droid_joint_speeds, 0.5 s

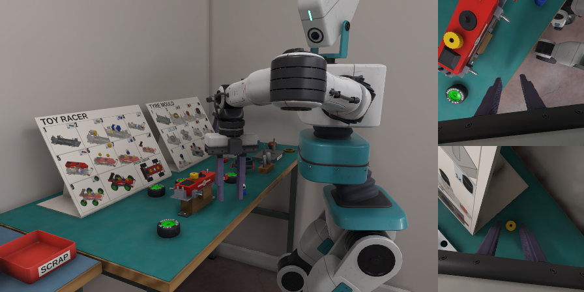R joints 91 67 -101 48 -70 70 -47, 536 -603 40, 27 12 -96, 42 -91 0, 42. L joints 113 64 -114 133 94 -81 0, 331 250 71, 0 0 -100, -91 -41 0, 42. Torso joints 302. Base. Camera 230 1056 392, 16 -96 -22, -99 -16 1

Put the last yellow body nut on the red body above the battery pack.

[-0.09, -0.03, 0.00, -0.05, 0.04, -0.06, -0.04, 0.67, 0.00, 0.00, 0.00, 0.00, 0.00, 0.00, 0.00, 0.67, 0.000, 0.000, 0.000, 0.000]
